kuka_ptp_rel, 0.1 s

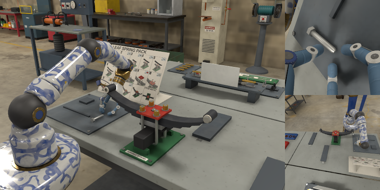R joints -8 61 4 61 4 99 11, 488 109 894, -67 0 -74, 74 0 -67, 34, tips 0 -25 147, 21 12 147, -22 12 147. Torso joints 528. Base. Camera -306 -750 1441, 73 57 -38, 61 -79 -2

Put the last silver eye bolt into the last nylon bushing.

PTP_REL {A1 -0.20, A2 -3.35, A3 -0.15, A4 4.27, A5 -0.29, A6 -4.31, A7 0.07}
